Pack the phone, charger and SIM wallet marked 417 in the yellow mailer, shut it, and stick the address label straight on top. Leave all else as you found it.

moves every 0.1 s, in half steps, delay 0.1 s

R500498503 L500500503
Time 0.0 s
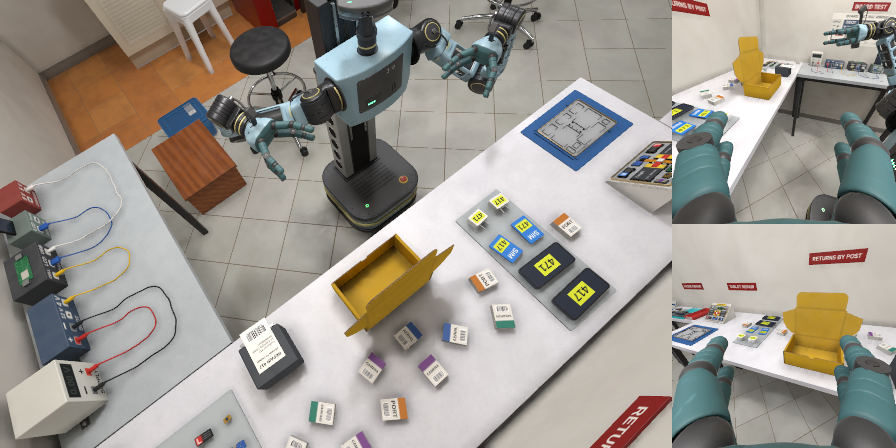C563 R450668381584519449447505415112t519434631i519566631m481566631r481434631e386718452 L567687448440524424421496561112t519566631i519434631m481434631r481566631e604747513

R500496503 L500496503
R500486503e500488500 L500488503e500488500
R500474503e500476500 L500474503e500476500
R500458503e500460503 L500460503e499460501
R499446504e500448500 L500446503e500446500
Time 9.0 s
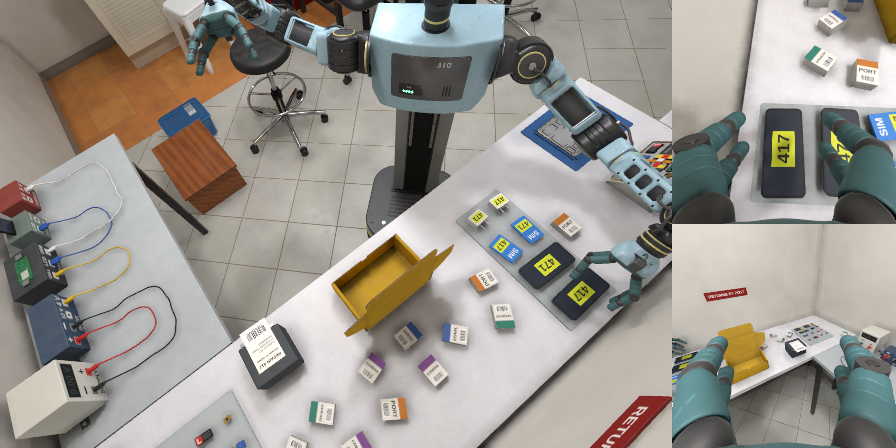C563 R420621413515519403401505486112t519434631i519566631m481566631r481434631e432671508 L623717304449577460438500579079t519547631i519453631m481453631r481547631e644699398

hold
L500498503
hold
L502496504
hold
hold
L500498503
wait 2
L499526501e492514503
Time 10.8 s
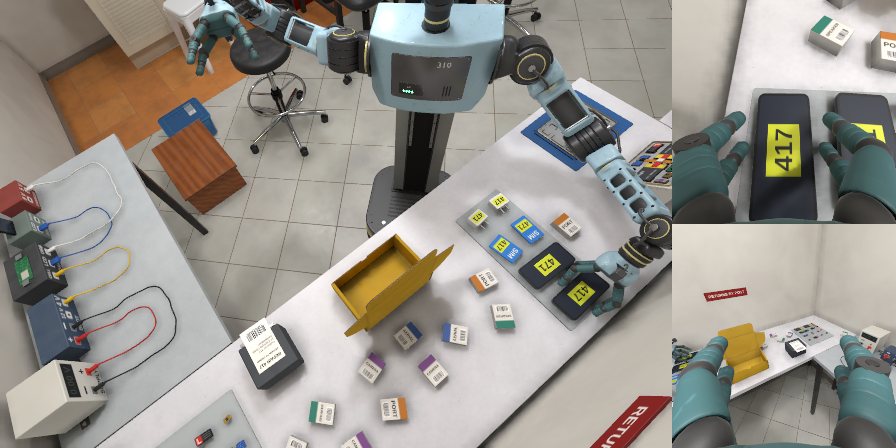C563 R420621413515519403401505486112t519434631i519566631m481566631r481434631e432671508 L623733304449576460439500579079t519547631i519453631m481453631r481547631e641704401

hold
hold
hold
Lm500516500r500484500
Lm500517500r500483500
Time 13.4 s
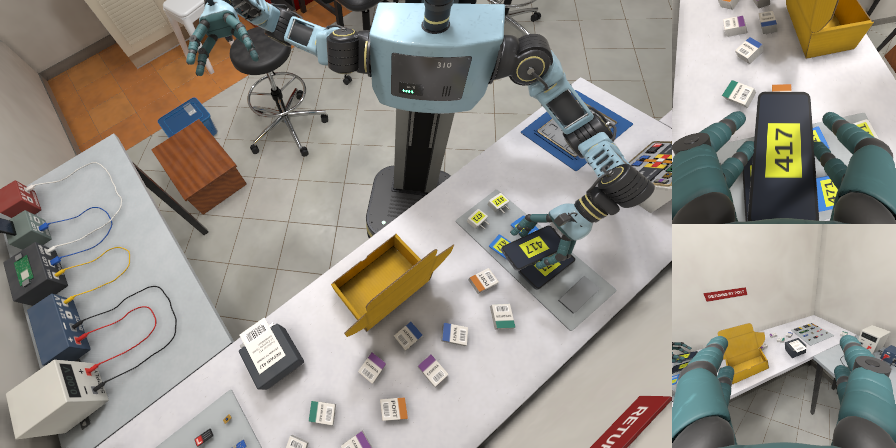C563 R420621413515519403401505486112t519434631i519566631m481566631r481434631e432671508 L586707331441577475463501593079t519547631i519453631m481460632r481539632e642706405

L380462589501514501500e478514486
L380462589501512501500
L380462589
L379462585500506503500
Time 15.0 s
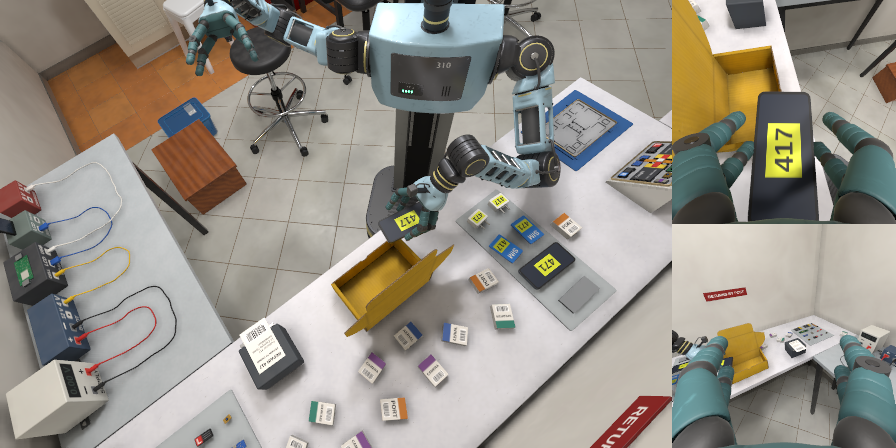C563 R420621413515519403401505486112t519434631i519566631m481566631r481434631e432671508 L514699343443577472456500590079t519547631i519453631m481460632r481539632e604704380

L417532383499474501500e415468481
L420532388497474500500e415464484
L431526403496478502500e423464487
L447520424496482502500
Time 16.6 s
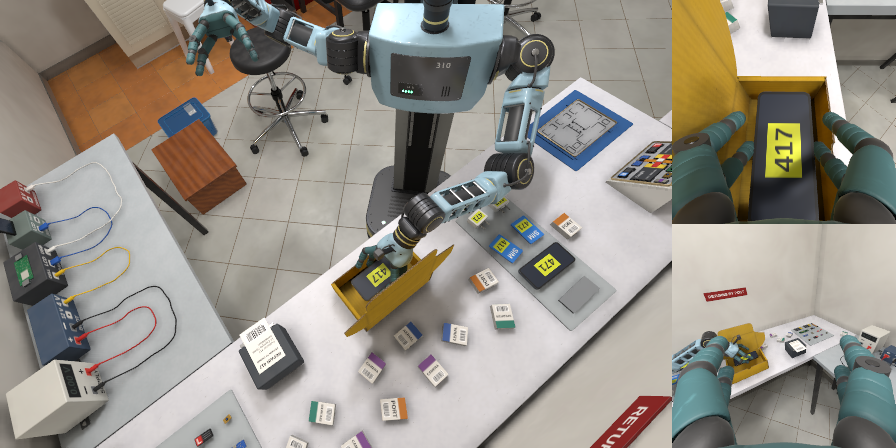C563 R420621413515519403401505486112t519434631i519566631m481566631r481434631e432671508 L496718314449577461440500580079t519547631i519453631m481460632r481539632e585699377

L507584498
L506576500
L504560501
L503546503
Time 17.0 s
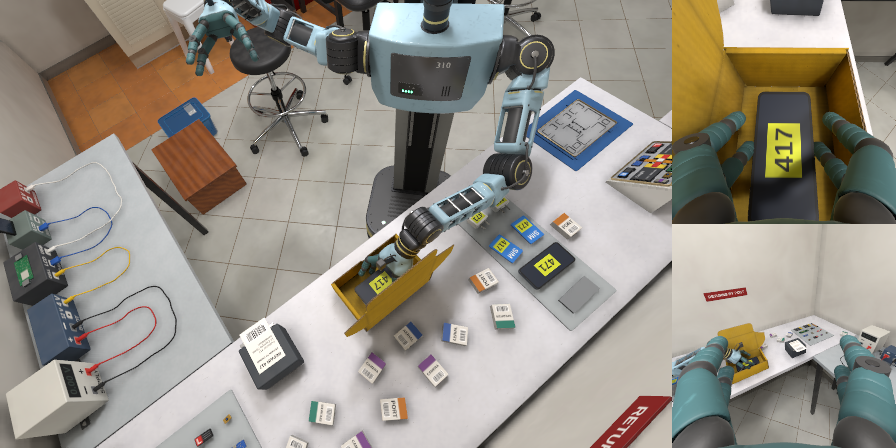C563 R420621413515519403401505486112t519434631i519566631m481566631r481434631e432671508 L497731314449577461440500580079t519547631i519453631m481460632r481539632e586703380

L503528503
hold
hold
hold
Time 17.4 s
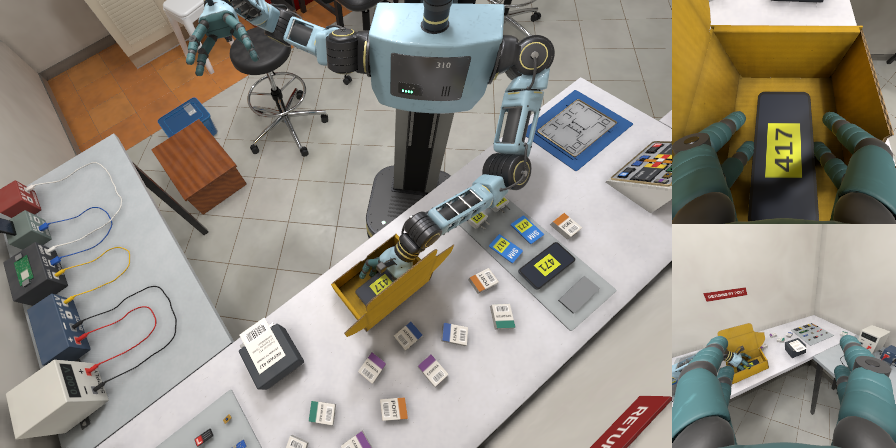C563 R420621413515519403401505486112t519434631i519566631m481566631r481434631e432671508 L497734314449576461440501580079t519547631i519453631m481460632r481539632e586705381

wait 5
L504498501
hold
hold
hold
L501498501m500512499r500487499
Lm500504500r500496500
Lt500501500i500499500m500499500r500501500
L501494501m500498500r500502500
L503474503t500499500m500499500
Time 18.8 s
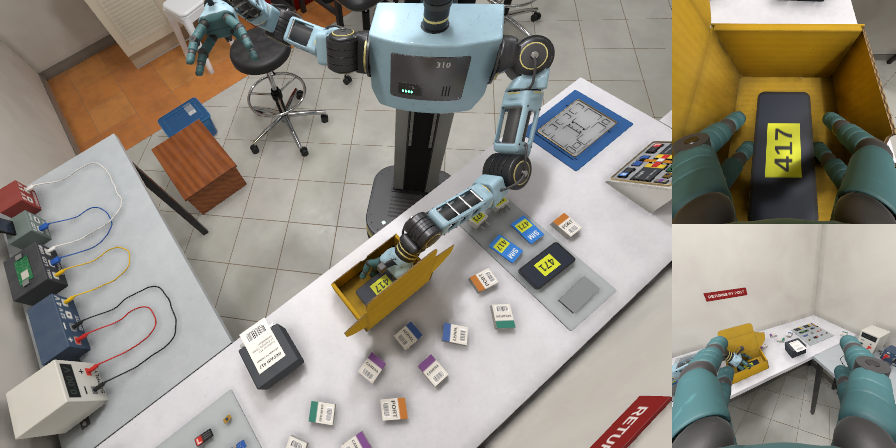C563 R420621413515519403401505486112t519434631i519566631m481566631r481434631e432671508 L497734314449576461440500580079t519548631i519453631m481459632r481541632e586704381

L503448503t500499500
L504420504m500498500r500503500
L509400508m500495500r500506500e500474482
L524396524500502500500e516482485
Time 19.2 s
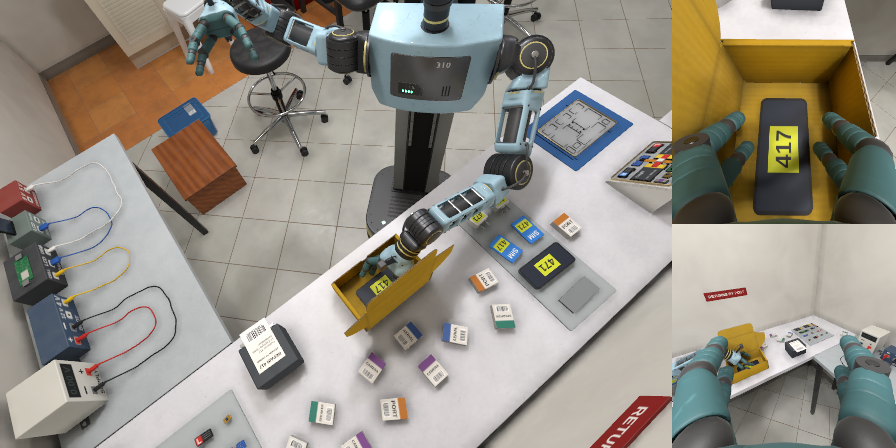C563 R420621413515519403401505486112t519434631i519566631m481566631r481434631e432671508 L497727314449576461440501580079t519547631i519452631m481457632r481542632e586702379

L545402543m500496499e535496491
L569426564501504499500e560512502
L585448581501506499500e577526513
L596466591503506497500e588530522
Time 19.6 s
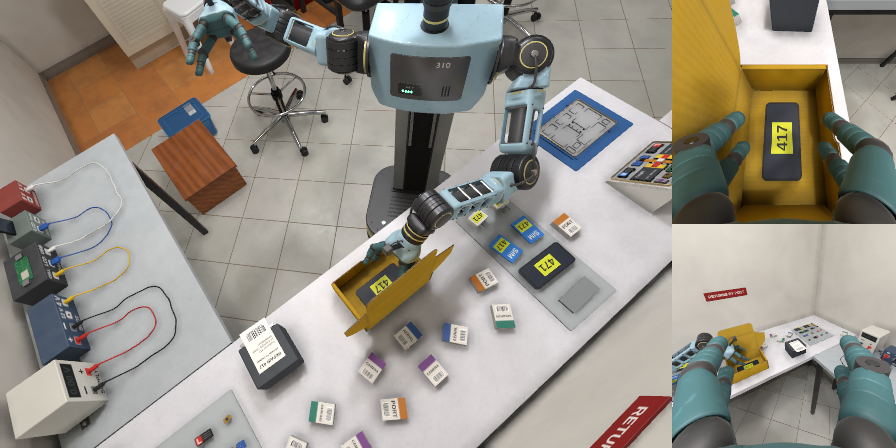C563 R420621413515519403401505485112t519434631i519566631m481566631r481434631e432671508 L502714319448576461440501580079t519547631i519452631m481453631r481547632e591701378

L602476596503506497500e592530529
L605476596504506498500e592524532
L606472594503506497500e592518532
L607464590503506497500e588508530
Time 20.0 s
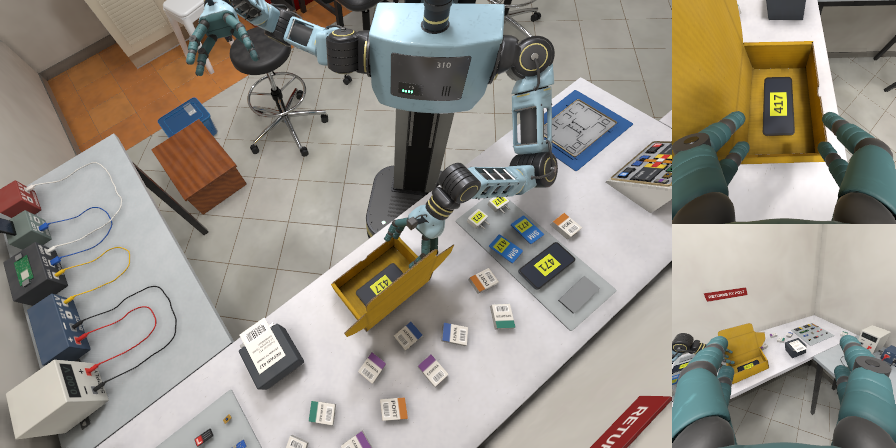C563 R420621413515519403401505485112t519434631i519566631m481566631r481434631e432671508 L519708334448577463443500582079t519547631i519452631m481453631r481547632e608707383

L607454582503506497500e582498525
L603438568503506497500e570486517
L598428552503506497500
L580428534503506497500
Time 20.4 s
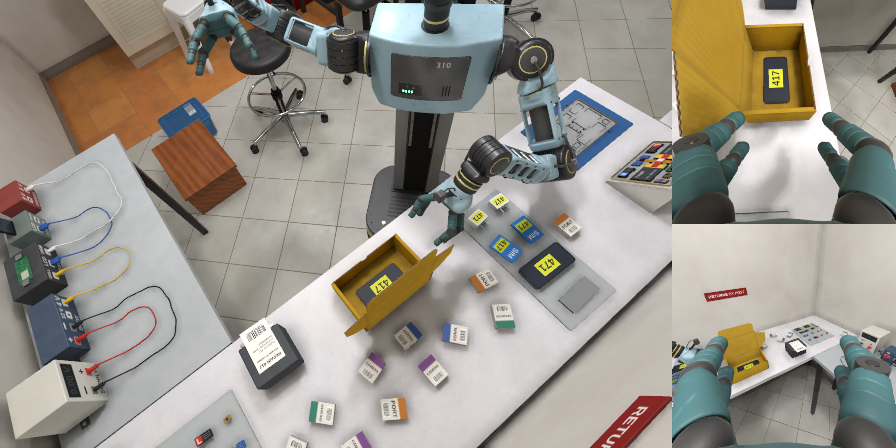C563 R420621413515519403401505485112t519434631i519566631m481566631r481434631e432671508 L535701345447577465445501584079t519547631i519452631m481453631r481547632e620706386

L561438519e535464488
L537456509503504497500e522470487
hold
hold
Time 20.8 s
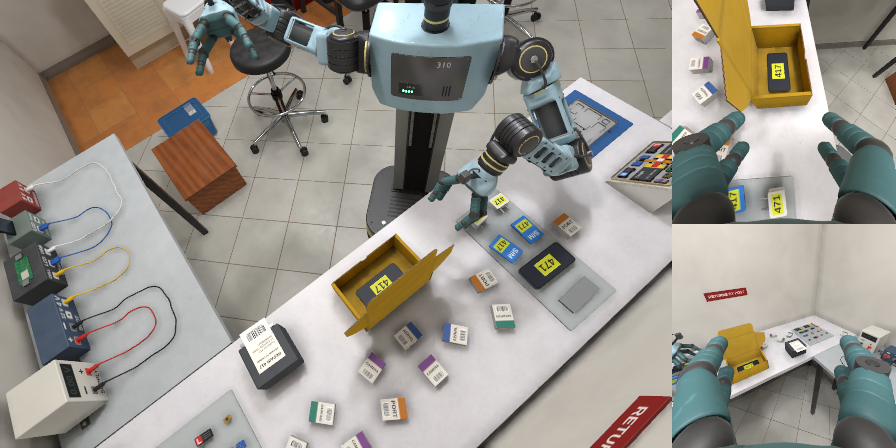C563 R420621413515519403401505485112t519434631i519566631m481566631r481434631e432671508 L544692348448578467447500585079t519547631i519452631m481453631r481547632e625702385

hold
L503498503
hold
hold
B500496503
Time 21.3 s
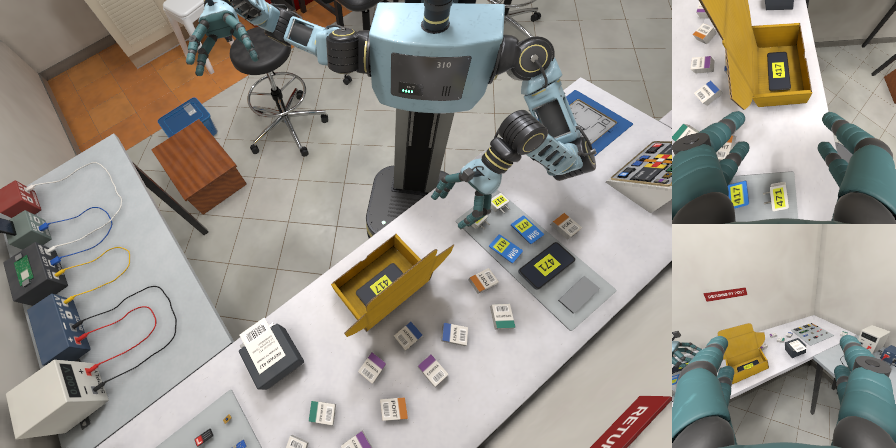C563 R420621413515519403401505486112t519434631i519566631m481566631r481434631e432671508 L545691348448579468448500585079t519547631i519452631m481453631r481547632e625701384

B501490509
B503483516
B504476523
B505469530
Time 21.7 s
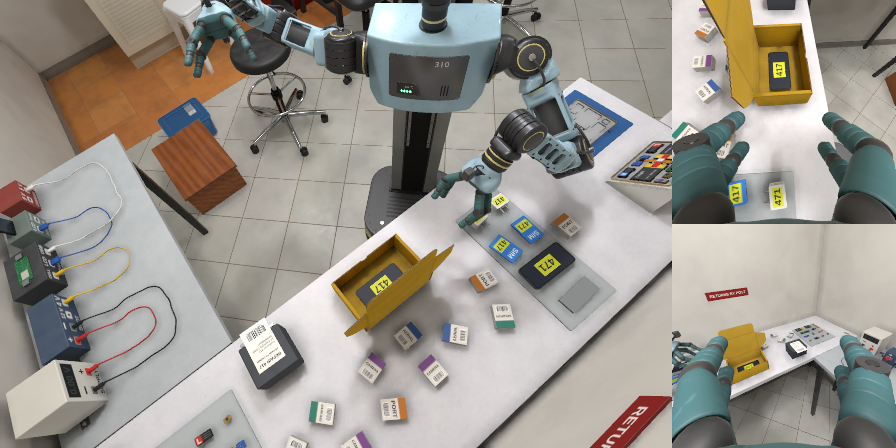C563 R418621410517519403402504483112t519434631i519566631m481566631r481434631e428671506 L544691349448579466446500584079t519547631i519452631m481453631r481547632e623701387

B506462536
B507456541
B508451546
L499500501 B509446551
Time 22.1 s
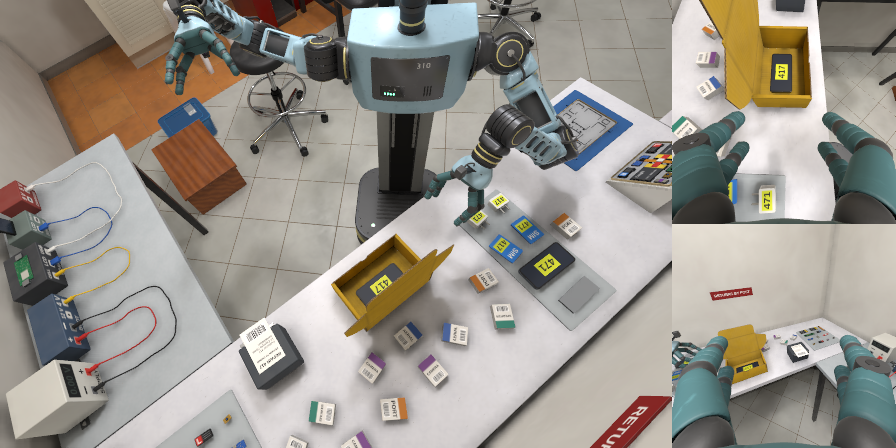C563 R407621397528519406404505472112t519434631i519566631m481566631r481434631e403671491 L540691350453579461436500577079t519547631i519452631m481453631r481547632e612701399

B510442555
B511439558
B512436560
B512434563
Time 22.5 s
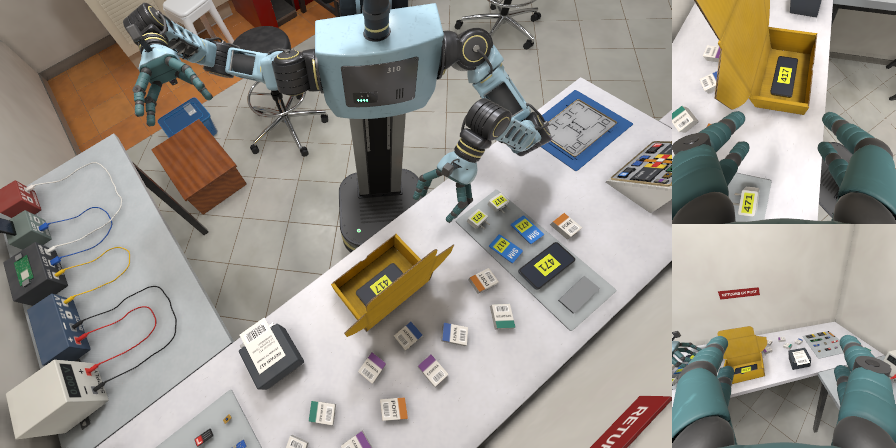C563 R395621377543519412410505457112t519434631i519566631m481566631r481434631e375671468 L533691352460579453425500566079t519547631i519452631m481453631r481547632e597701412

B513432564
B513432565
B513432564
B512433564
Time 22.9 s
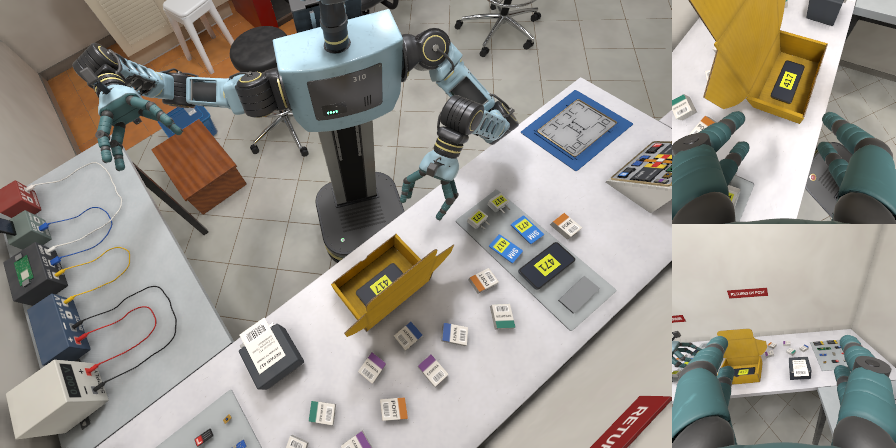C563 R385621351559519421419505441112t519434631i519566631m481566631r481434631e349671437 L526691352469579447414500551079t519547631i519452631m481453631r481547632e577701423

B512434562
B511437559
B511441556
B510445553
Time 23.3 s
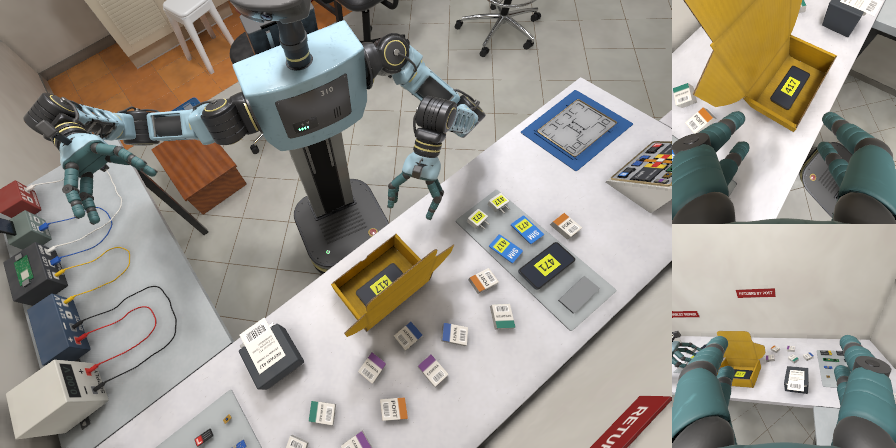C563 R381621328570519432430505429112t519434631i519566631m481566631r481434631e334671412 L519691351478579443407500537079t519547631i519452631m481453631r481547632e562701428

B509449548
B507454543
B506460538
B505467532
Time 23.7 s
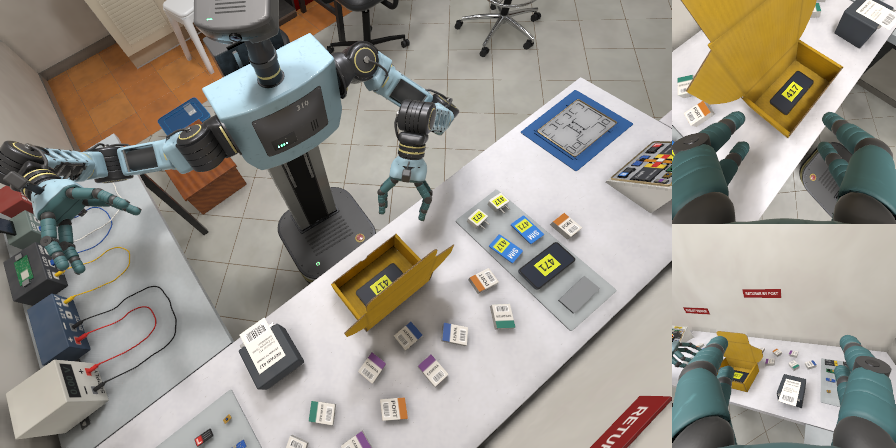C563 R380621304580519443442505419112t519434631i519566631m481566631r481434631e320671378 L513691349487579440402500522079t519547631i519452631m481453631r481547632e542701433

B504473525
B503480519
B502487512
B501494506
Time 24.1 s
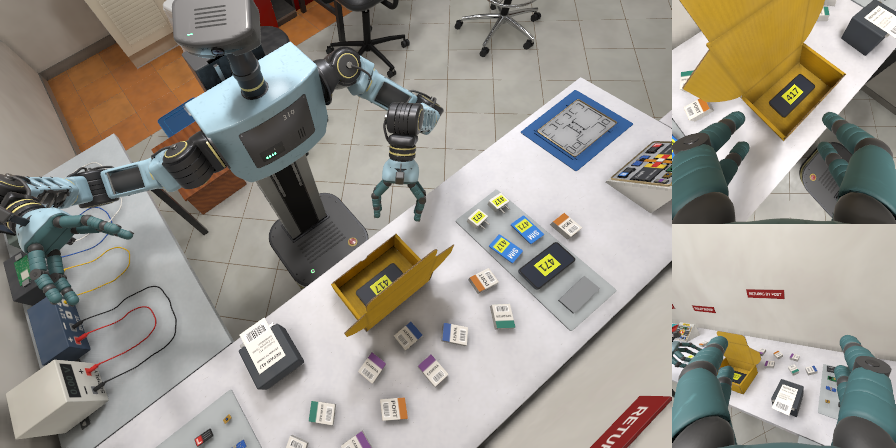C563 R381621295584519449447505415112t519434631i519566631m481566631r481434631e317671367 L511691348491579439401500515079t519547631i519452631m481453631r481547632e536701433

hold
hold
hold
hold
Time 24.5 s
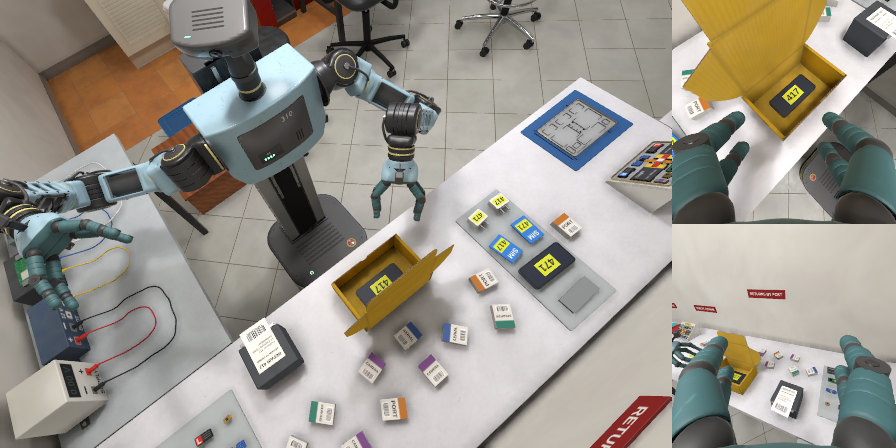C563 R382621294584519450448505415112t519434631i519566631m481566631r481434631e316671365 L511691349491579439401500514079t519547631i519452631m481453631r481547632e535701433

hold
hold
hold
hold
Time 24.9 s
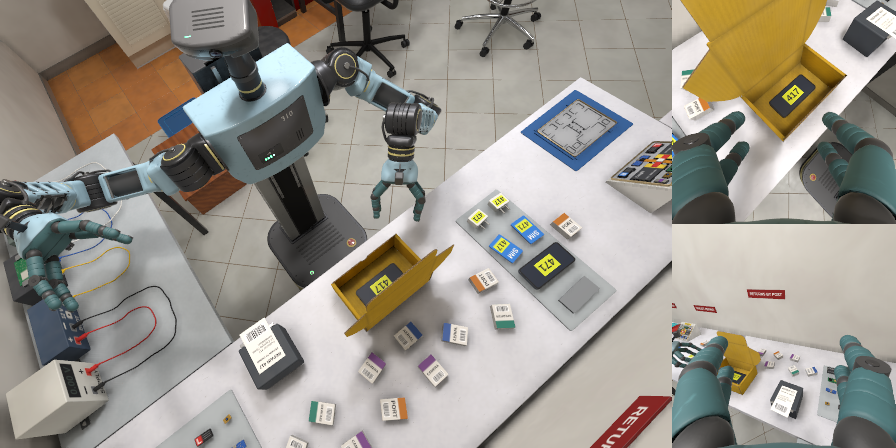C563 R381621294584519450448505415112t519434631i519566631m481566631r481434631e316671365 L511691348492579439401500514079t519547631i519452631m481453631r481547632e535701433

L522504511500494500500t500495500i500505500m500506500r500491499
L546512520500486500500
L581520532499478499500i500505500r500496500
L606526541497470500500t500495500i500505500m500505500r500497500e502504579
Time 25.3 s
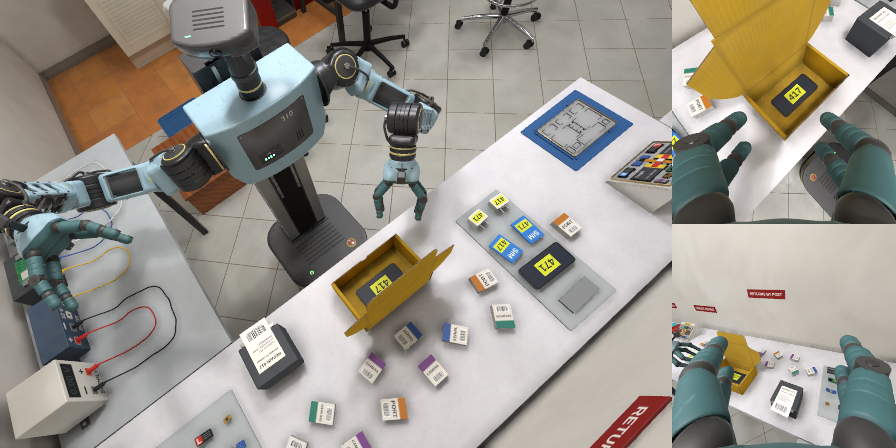C563 R381621294584519450448505415112t519434631i519566631m481566631r481434631e316671365 L515692349494579439401500511071t519543631i519456631m481457631r481540631e535701437

L622530547497466500500t500495500i500505500m500504500e498504587
L630532549499464499500t500499500i500502500m500502500e493502583
L633532549499464499500t500494499i500511499m500511499r500488499e492500578
L635532550499462499500t500499500i500501500m500501500r500499500e491498570
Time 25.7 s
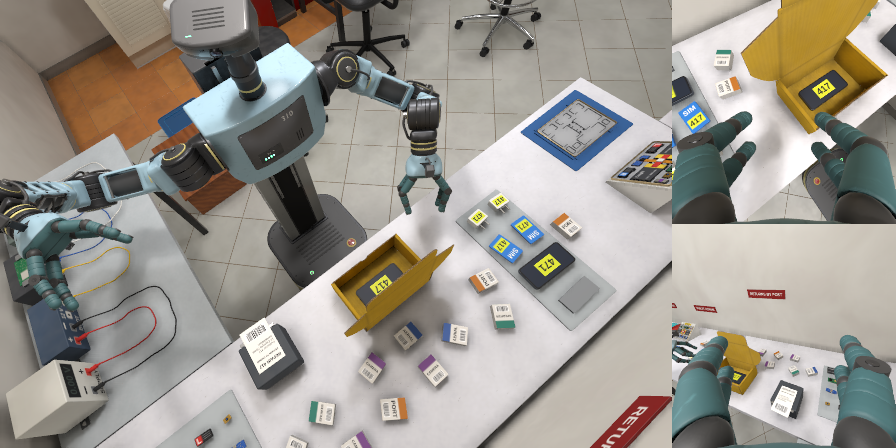C563 R382621294584519450448505415112t519434631i519566631m481566631r481434631e316671365 L533697355504578438400500494063t519539631i519460631m481461631r481539631e535702450

L635532550499462499500i500501500e491498561
L635532550500462497500e490496553
L633532549500462497500i500499500e491496543
L635534550500462497500e491498535
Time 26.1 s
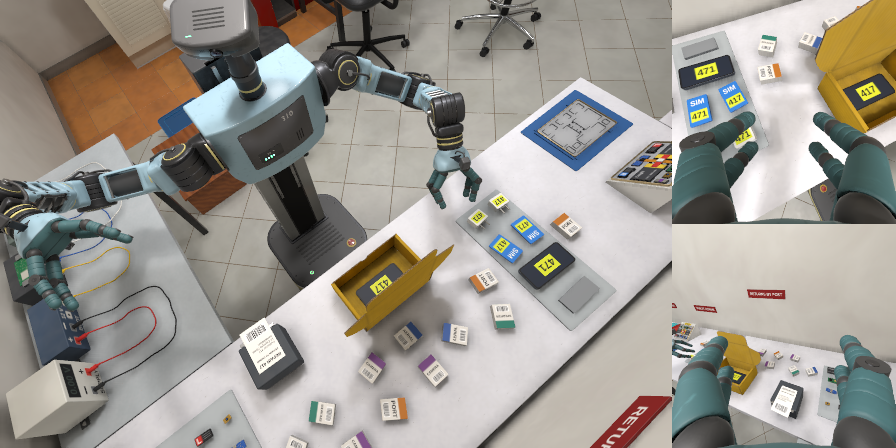C563 R382621294584519450448505415112t519434631i519566631m481566631r481434631e316671364 L554701362516578439403500475059t519538631i519463631m481462631r481537631e533701459

L633534549499462499500e493500526
L633534549499462499500e495500517
L629538548499462499500e496500510
L619544544499466499500e496502507
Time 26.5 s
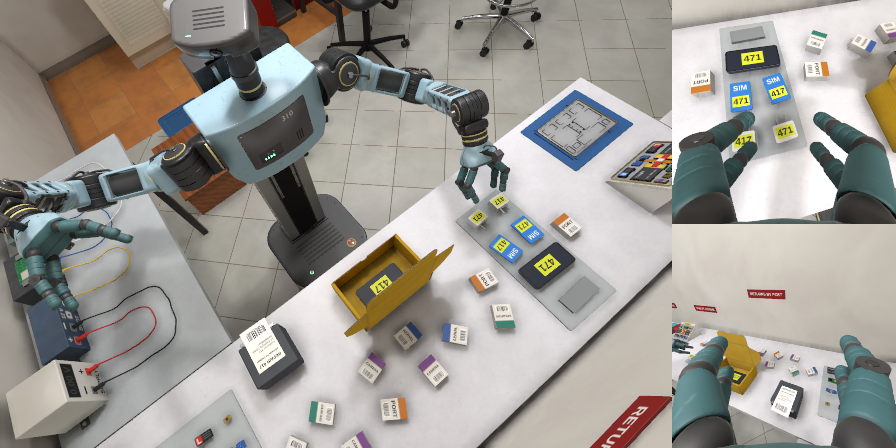C563 R382621294584519450448505415112t519434631i519566631m481566631r481434631e316671364 L574707369527577442410499457059t519538631i519462631m481462631r481538631e533701462

L588552533499474499500e492508506
L555554522500482497500e489512506
L526542513e489512503
L510526506
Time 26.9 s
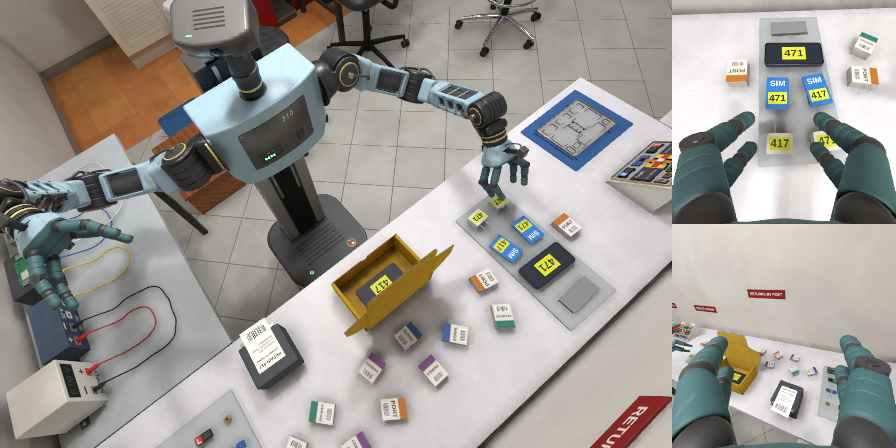C563 R382621294584519450448505415112t519434631i519566631m481566631r481434631e316671364 L588713374534577446416499446060t519538631i519462631m481462631r481538631e532702463

hold
hold
hold
hold
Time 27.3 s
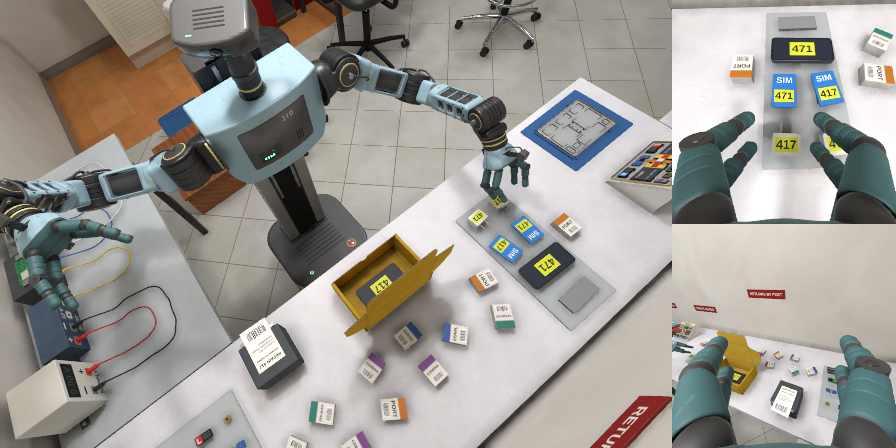C563 R382621294584519450448505415112t519434631i519566631m481566631r481434631e316671365 L589716374536577447417500444060t519538631i519462631m481462631r481538631e531703463

hold
hold
hold
L497500500
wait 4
L501522496500504500500
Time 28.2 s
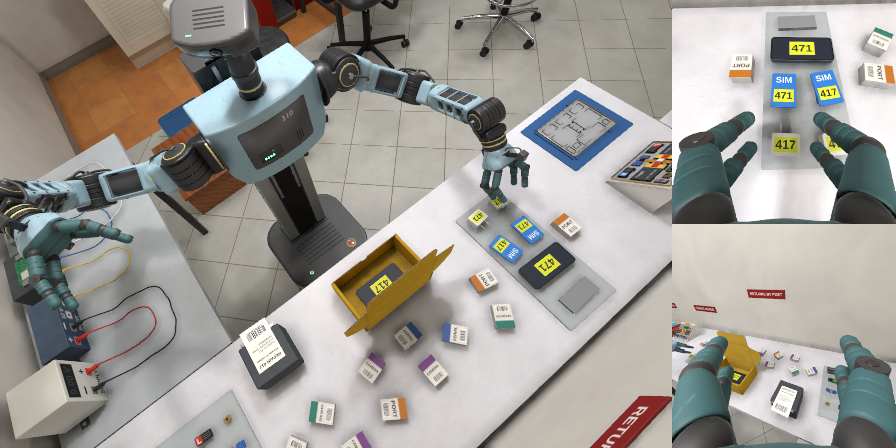C563 R382621294584519450448505415112t519434631i519566631m481566631r481434631e316671365 L589717374536577447417500444060t519538631i519462631m481462631r481538631e531703463

L502546491500506500500
L502566491
L501574493500504500500
L500566497
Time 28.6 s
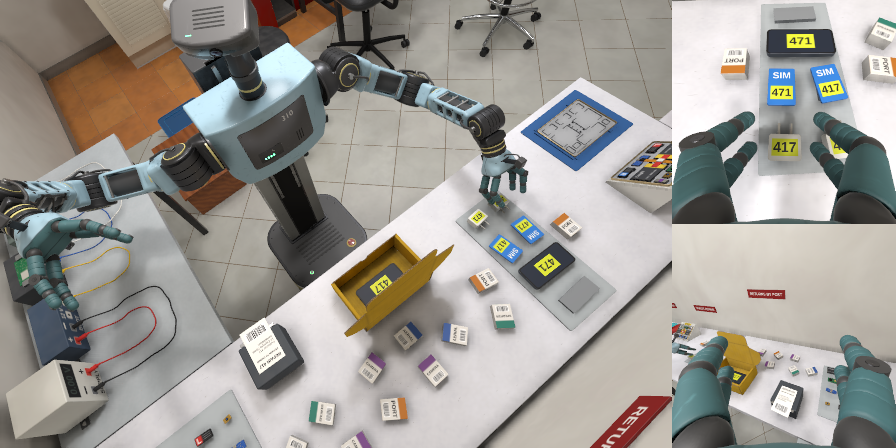C563 R382621294584519450448505415112t519434631i519566631m481566631r481434631e316671365 L589723373535577446416500446060t519538631i519462631m481462631r481538631e530704463

L499554499
L499534501
L499518501
hold
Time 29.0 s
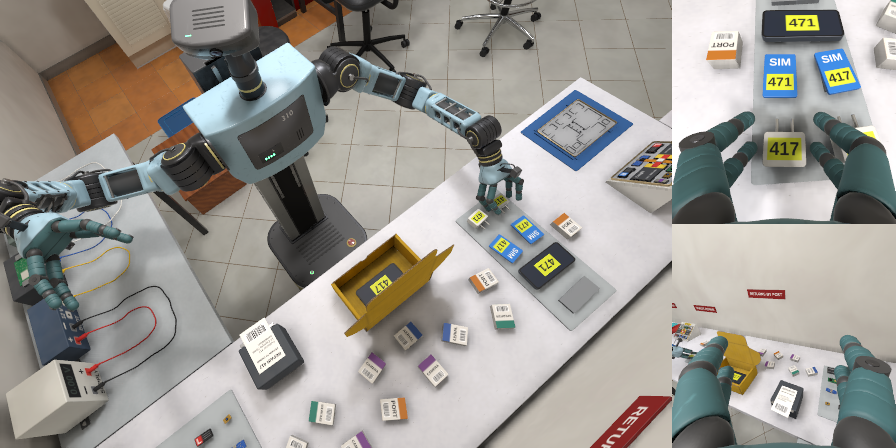C563 R382621294584519450448505415112t519434631i519566631m481566631r481434631e316671365 L589732372534577446415500447060t519538631i519462631m481462631r481538631e528707463

hold
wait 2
Lm500512500r500487500
Lm500511501r500488501
Lm500511501r500488500
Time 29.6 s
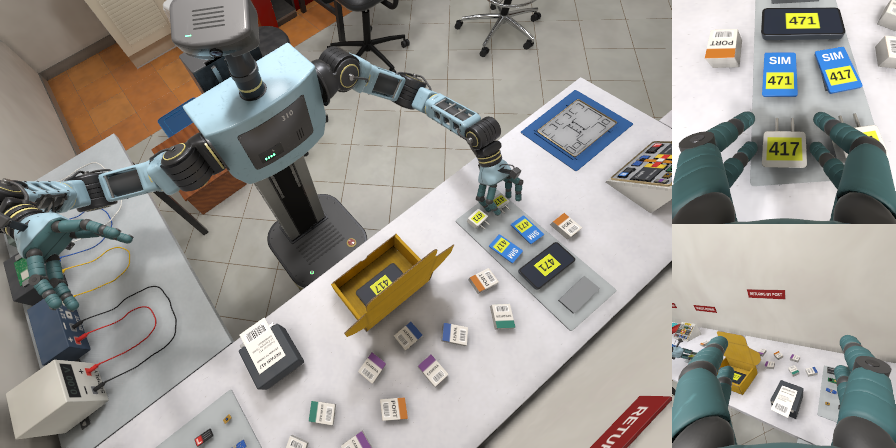C563 R382621294584519450448505415112t519434631i519566631m481566631r481434631e316671365 L589732372534577446415500447060t519538631i519462631m481467631r481533631e528707463

Lm500511500r500489500
Lm500512500r500488499
Lm500512499r500488499
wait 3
L500474500e504500496
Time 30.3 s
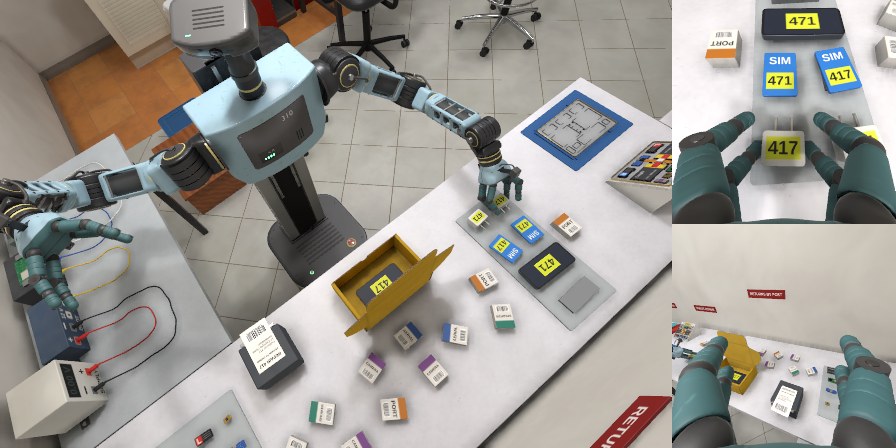C563 R382621294584519450448505415112t519434631i519566631m481566631r481434631e316671365 L589732372535577446416500447060t519538631i519462631m481471633r481528633e528707463

L496448499e509492492
L482422490e515488489
L463412478
L434424460
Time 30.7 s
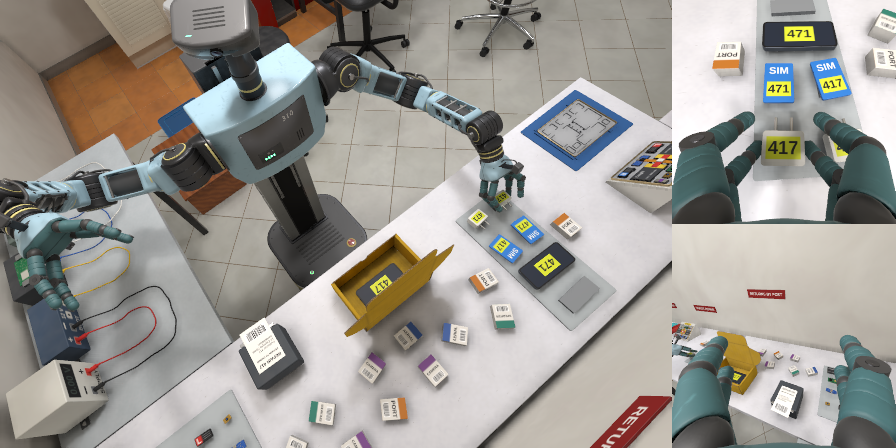C563 R382621294584519450448505415112t519434631i519566631m481566631r481434631e316671365 L587723371535577446416500446060t519538631i519462631m481471633r481528633e530705462

L409442443500498500500
L388462430e502514456
L378474423499498501500e497522444
L374480419499498501500e493526432
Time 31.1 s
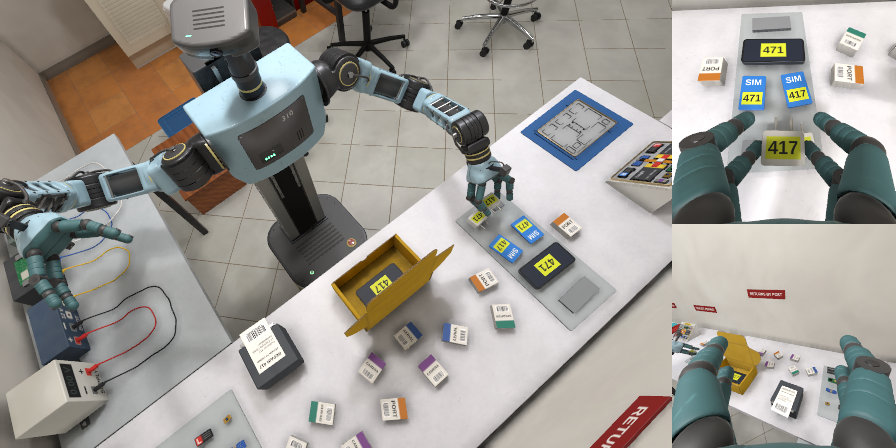C563 R382621294584519449448505415112t519434631i519566631m481566631r481434631e316671365 L572716361535577447416501445060t519538631i519462631m481471633r481528633e531706456

L372482418499496501500e490526424
L371484417e488524414
L369484418e492510413
L369484418500498500500e506490415
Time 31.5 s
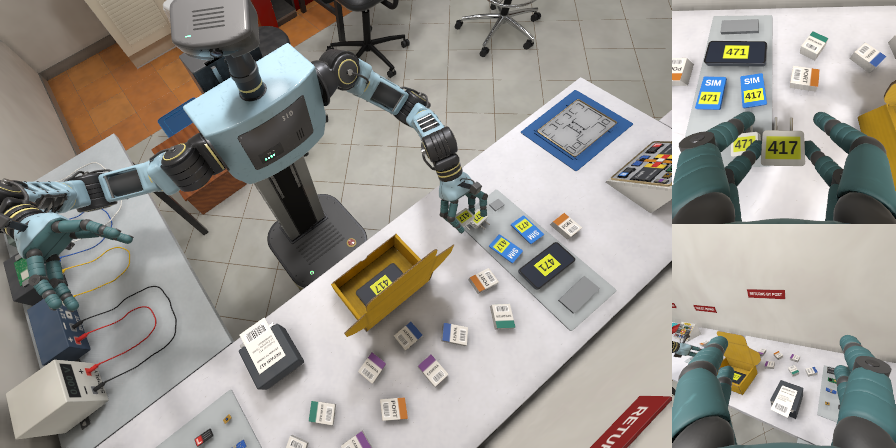C563 R382621294584519449448505415112t519434631i519566631m481566631r481434631e316671364 L555714351536577447417500444060t519538631i519462631m481471633r481528633e529709447

L371484420e518470414
L371484420499498501500e522456410
L372484421499498501500e519448404
L372486421499498501500e512442396
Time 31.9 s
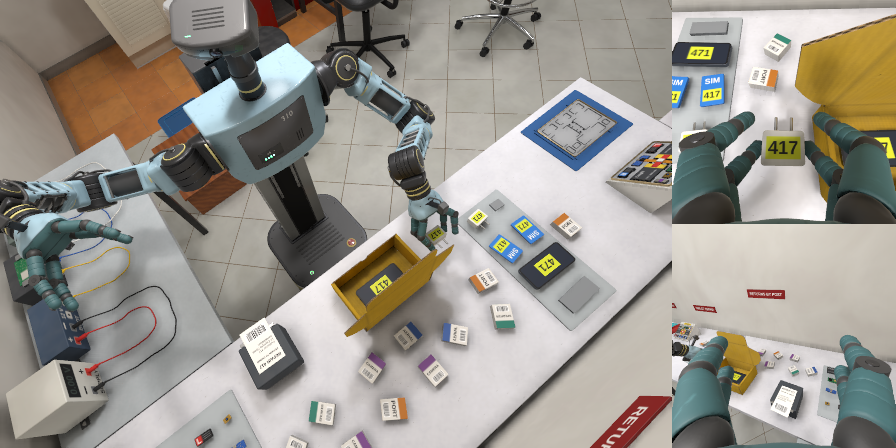C563 R381621294584519449448505415112t519434631i519566631m481566631r481434631e316671365 L535711338537577448418500443060t519538631i519462631m481471633r481528633e531707434

L372486421500498500500e503436388
L372486421500496500500e492430383
L372486421e480422381
L372486421499498501500e468414380
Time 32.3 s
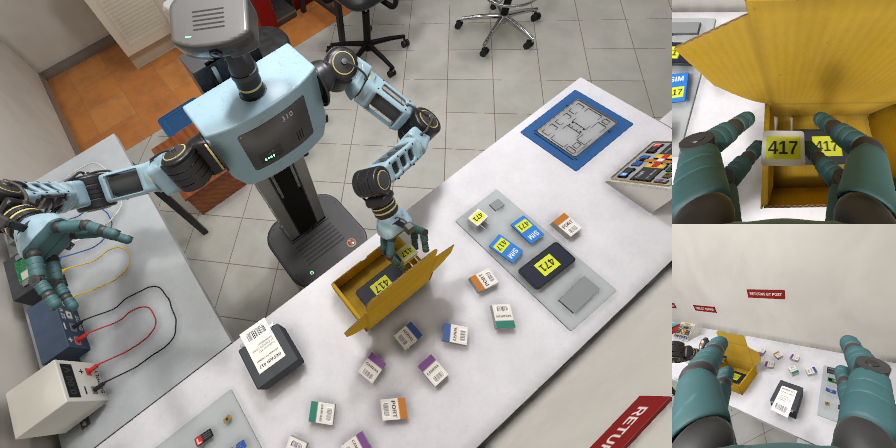C563 R381621294584519449448505415112t519434631i519566631m481566631r481434631e316671365 L512709324538577448419501441060t519538631i519462631m481471633r481528633e530695412

L378486423499498501500e460414389
L394486435499498501500e456420405
L416488450e459434426
L447492469e472454453
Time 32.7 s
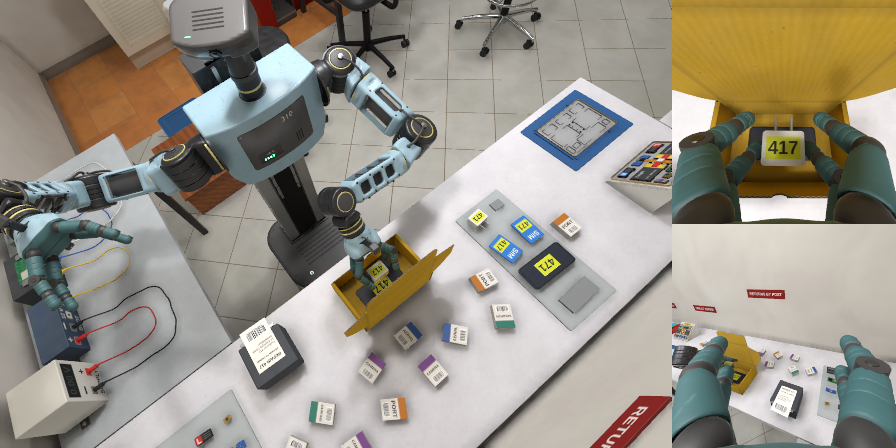C563 R381621294584519449448505415112t519434631i519566631m481566631r481434631e316671365 L497707314539576449420501440060t519538631i519462631m481471633r481528633e526685399

hold
hold
hold
L499498501
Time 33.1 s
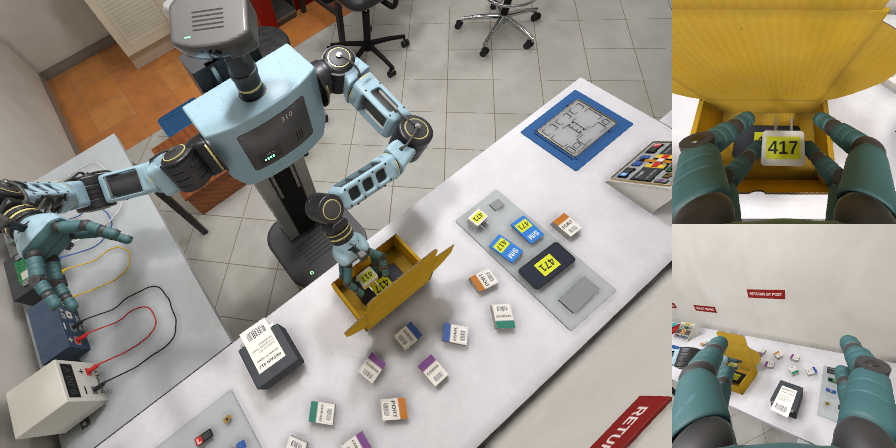C563 R382621294584519449448505415112t519434631i519566631m481566631r481434631e316671364 L492707311539576449420500440060t519538631i519462631m481471633r481528633e522679394

hold
L500502500
L504524496e503492500
L509550490e503498503
